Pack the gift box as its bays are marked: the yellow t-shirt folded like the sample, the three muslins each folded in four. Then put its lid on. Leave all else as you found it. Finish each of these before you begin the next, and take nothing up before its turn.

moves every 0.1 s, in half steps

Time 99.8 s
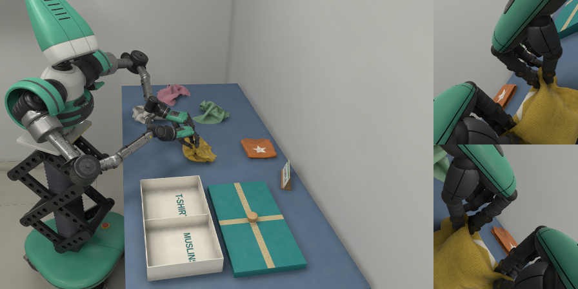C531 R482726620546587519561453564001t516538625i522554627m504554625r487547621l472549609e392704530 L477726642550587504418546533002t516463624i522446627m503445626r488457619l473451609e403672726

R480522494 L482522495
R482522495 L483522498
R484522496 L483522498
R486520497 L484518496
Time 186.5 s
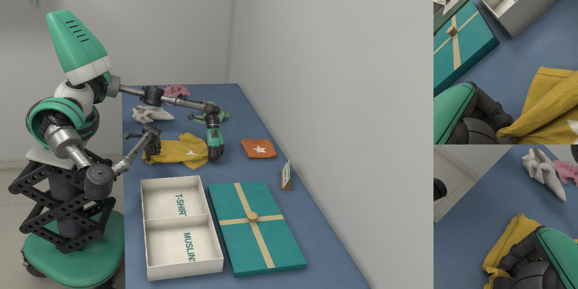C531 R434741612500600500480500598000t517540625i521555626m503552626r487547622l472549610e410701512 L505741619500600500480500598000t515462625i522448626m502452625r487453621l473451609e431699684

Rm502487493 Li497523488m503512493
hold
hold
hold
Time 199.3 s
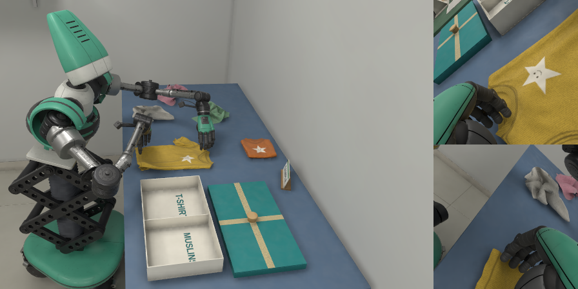C531 R423735621500600500477500597047t515516624i521578626m504577626r487578622l472580609e414706518 L493735639500600500477500597046t515484624i521422625m504423625r488422621l472420609e421702706

R500522500 L500518500
R498520499 L500518500
R498520499 L500518500
R500518500 L500516500
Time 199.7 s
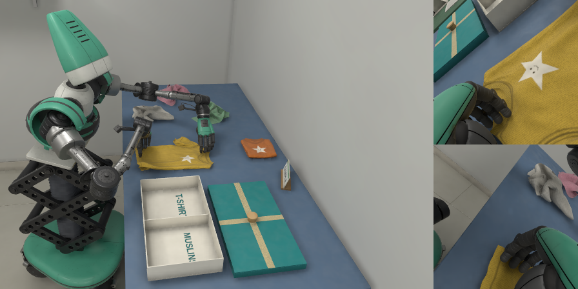C531 R423739621500600501477499597047t515516624i521578626m504577626r487578622l472580609e412707518 L493739639500600500477500597046t515484624i521422625m504423625r488422621l472420609e421703706

R500512500 L500510500
hold
R500500500
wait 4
R500502500 L498502499
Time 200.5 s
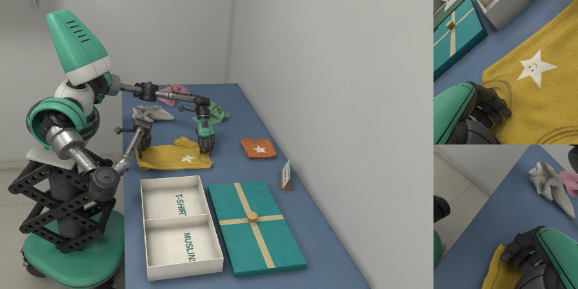C531 R423741621500600501477499597047t515516624i521578626m504577626r487578622l472580609e412708518 L493740639500600500477500597046t515484624i521422625m504423625r488422621l472420609e421704706

R500504500 L498504499
R500506500 L500506500
R500506500 L499506502
R500506500 L499508502m500499500
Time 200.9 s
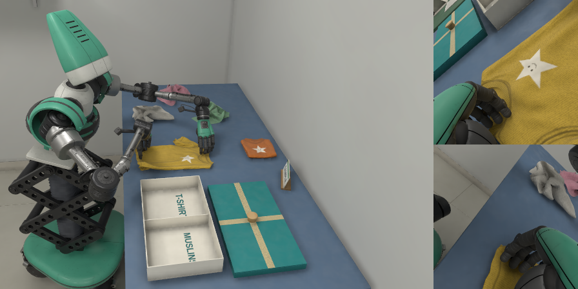C531 R423742621500600501477499597047t515516624i521578626m504577625r487578622l472580609e412708518 L493741639500600500477500597046t515484624i521422625m504423625r488422621l472420609e420704706

R500508500m500501500
hold
Lm500499501
hold
Rt501501500
Rm501501500 Lt500501500
Rt500505500i500495500m500495500r500494500l500494500 Lt500495500i500505500m500504500r500505500l500505500
R500506500
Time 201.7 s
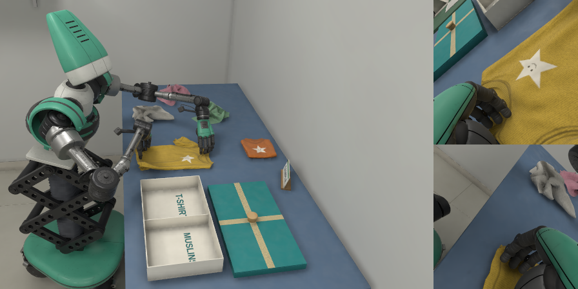C531 R423742621500600501477499597044t515516624i521576625m504575625r487575622l472577609e412709518 L493741639501600500477501597043t515482624i521424625m504424625r488424621l472422609e420705706

Ri500495500r500494499l500494500 Li500505500m500505500l500505500
R501504498t501505500i500495500m500495500r500494499l500494500 Lt500496500i500505500m500504500r500505500l500505500
Ri500495500m500495500r500494500l500495500 Lt500496500i500505500m500504500l500505500
R500506500t501505500i500495500l500495500 Lt500496500i500505500m500504501r500505500l501505500
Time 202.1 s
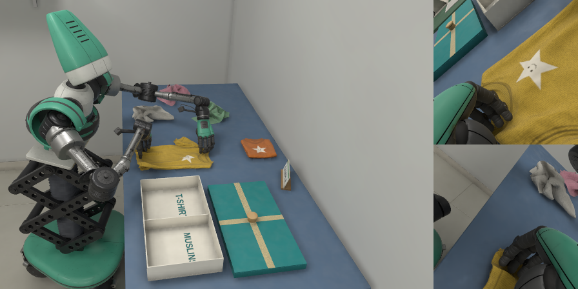C531 R423742621500600501477499597034t515520624i521570625m504569625r487568622l472570609e412708518 L493741639500600500477500597033t515478624i521429625m504429625r488430621l472428609e420705706

R500506500t500505500i500495500m500495500r500495500l500495500 Lt500496500i500505500m500504501r500505500l501505500
Rt500505500i500495500m500496500r500494500l500495500 Lt500496500i500505500m500504500l500505500
Rt500505500i500495500m500496500l500495500 Lt500495500i500505500m500505500r500504500l500505500
Rt500506500i500495500m500495500r500495500l500495500 Lt500495500i500505500m500505500r500505500l500505500
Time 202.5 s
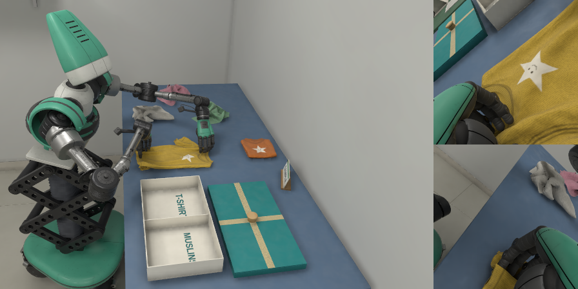C531 R423742621500600501477499597025t514524625i521564626m504564625r487562622l472564609e412708518 L493741639500600500477500597023t515473625i521434625m504435625r488435621l472434609e420704706

R500504500t501506500i500495500r500494500l500495500 Lt500495500i500505500l500505500
Rt501506500i500494500m500495500l500495500 Lt500495500i500505500m500504500r500505500l500505500
Rt501506500i500494500m500495500r500494500l500495500 Lt500495500i500505500m500504500r500505500l500505500
R502506501t500506500i500494500m500495500r500494500l500495500 Lt500495500i500505500m500504501l500506500
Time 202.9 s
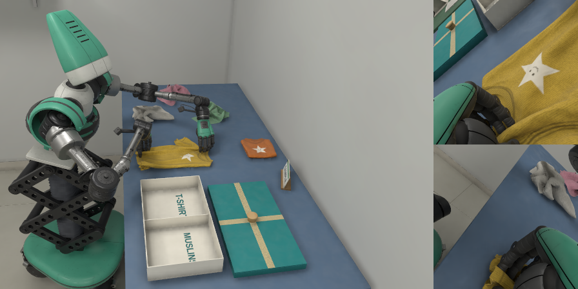C531 R423741621500600501477499597015t515529625i521559626m504559625r487556622l472558609e412708518 L493741639500600500477500597014t515468625i521439625m504439625r488440621l472440609e420704706

Rt500506500i500494500m500495500r500494500l500495500 Lt500495500i500505500m500504501r500505500l500506500
Rt500507500i500494500m500495500r500494500l500495500 Lt500495500i500505500m500504500r500505500l500506500
Rt500507499i500494499m500495500r500495500l500495500 Lt500495500i500506500m500505500r500505500l500506500
R501506498t500508499i500493498m500495500l501495500 Lt500494500i500506500m500505500r500505500l501506500
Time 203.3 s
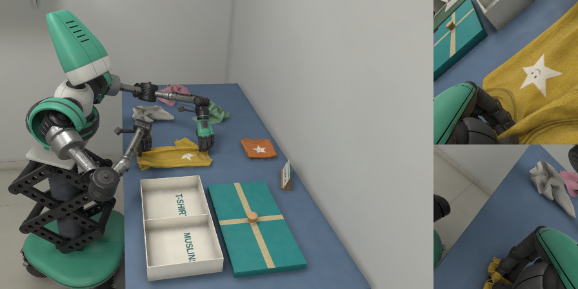C531 R423741621500600501477499597004t515534625i521552626m504553626r487548622l472552609e412708518 L493741639500600500477500597003t515463625i521445626m504445625r487447622l472448610e420704706

Rt500503499m500495500 Lt500493499i500507499m500505500r500505500
Ri500498499m500494499 Lt500492499i500503499m500506500r500505500
R500506500t501512496i499494498m501497498 Lt500496499m500506500r500504500
Rt503528489i498486494m501494496 Lt501480493i499512496m500505497
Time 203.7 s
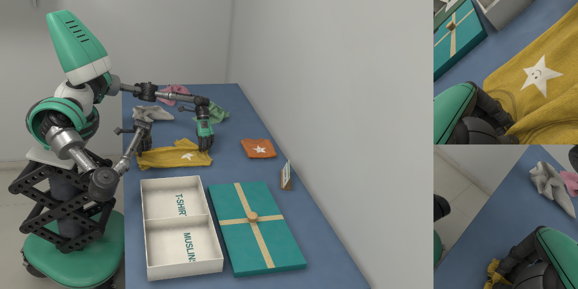C531 R423741621500600501477499597002t515534625i521552626m504550626r487547622l473549609e412708518 L493740639501600500477500597002t515463626i521445627m504448627r487452622l473451609e420704706

Rt505541480i498478490m501491494 Lt504465484i498521492m501509495
Rt506544476i498476488m501489493 L501508503t506454473i497528487m501512492
hold
Rm501488494 Lt506454474
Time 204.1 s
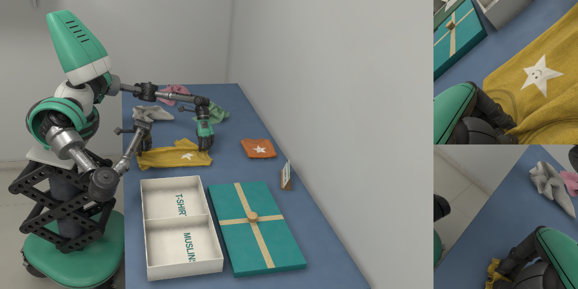C531 R423741621500600501477499597000t515536625i521552626m505552625r487547622l473549609e412708518 L493740639500600500477500597000t515462626i522447627m501448625r487453622l473452609e420704706

Lm504512494
Rm501487493
Rt506543476i497475487 Lt506454474
L500508500i496527487m500514493
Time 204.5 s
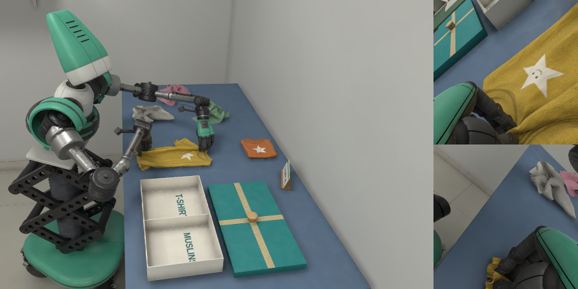C531 R423741621500600501477499597000t515536625i521552626m502550625r487547622l473549609e412708518 L493740639500600500477500597000t516462626i522447627m506447626r487453622l473452609e420704706

hold
hold
Lm496513493
hold
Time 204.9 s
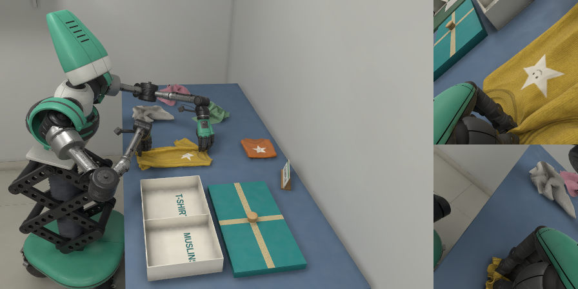C531 R423741621500600501477499597000t515537625i521552626m502550625r487547622l473549609e412708518 L493740639500600500477500597000t517462626i522447626m507447626r487453622l473452609e420704706

hold
hold
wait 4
R501500498 L502502501
R502492496 L503496499
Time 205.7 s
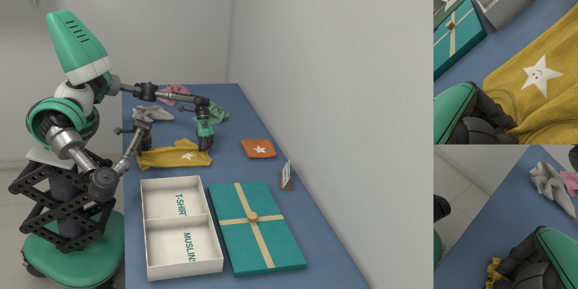C531 R423741621500600501477499597000t515537625i521553626m502550625r487547622l473549609e412708518 L493740639500600500477500597000t515462626i522447626m501448626r487453622l473452609e420704706

R502486496 L504490497
R500480496497498501500 L502482496
R498476495496498500500m503489494 L501476494497500501500
R500472491492500498500 L503470490494500499500
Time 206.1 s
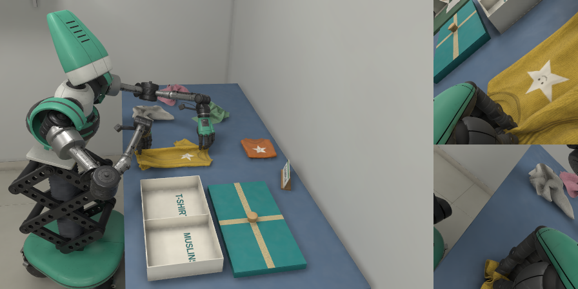C531 R423738620500600499476501597000t515537625i521553626m502550625r487547622l473549609e413707518 L493737638500600500477500597000t515462626i522447626m501448626r487453622l473452609e421703706

R501470489490500497500 L504470488492500498500
R501468489489500499500 L504470488492500498500
R500468491489500499500 L503470490492500498500
R501468489490500497500 L504468488490498497500
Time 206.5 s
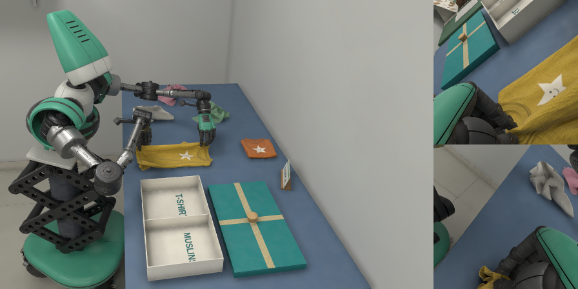C531 R423732618501600492477508597000t515538624i521553626m502549625r487547622l473549609e416703519 L494731636501600494477506597000t515462626i522447626m501448626r487453622l473452609e422702705

R503466481486500497500 L505466482486498497500
R504462475480500496500 L506462476481500497500
R506460472478500495500 L506460472480500496500
R506458472478500495500 L507460470480500496500
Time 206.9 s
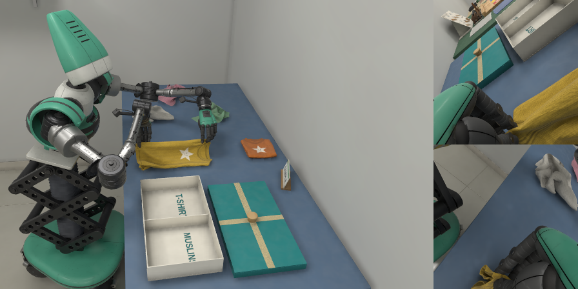C531 R425723612505598479477522595000t515538624i521553626m502549625r487547622l473549609e419697521 L496723630504598481477519595000t515462626i522447627m501448626r487453622l473452609e422703704

R507458470478500495500 L508460468479500493500
R507460470476500494500 L507460470480500494500
R507468470476500494500i497474487 L507468470482500495500t506454474
R507474470478500495500 L507474470484500496500e504500488
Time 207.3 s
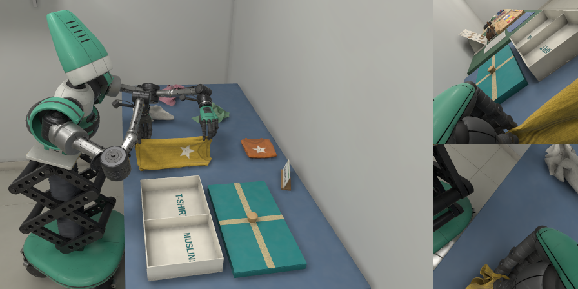C531 R426716605509593463478538590000t516539624i522553626m502549625r487547622l473549609e422690523 L497715623507595468478533592000t515462626i522447627m501448626r487453622l473452609e423704702

R505480469478500495500 L508480468484500496500e504502488
R505480469478500495500e506466506 L508478468484500496500
R506480472478500495500e505456503 L508480468486500497500
R506478472478500495500e503446499 L507478470486500497500
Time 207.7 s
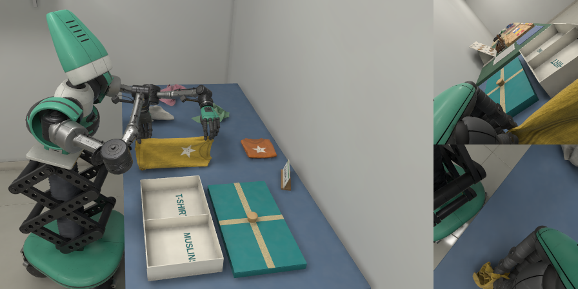C531 R428711598512586450480552583000t516539624i522553626m502549625r487547622l473549609e423683524 L499711616509591459479542588000t515462626i522447627m501448626r487453622l473452609e424704699

R507478470478500495500e500446496 L507478470484500496500
R506480472480500496500e497448496 L506480472486500497500
R505486482486500497500e498462499 L504486480490498497500
hold
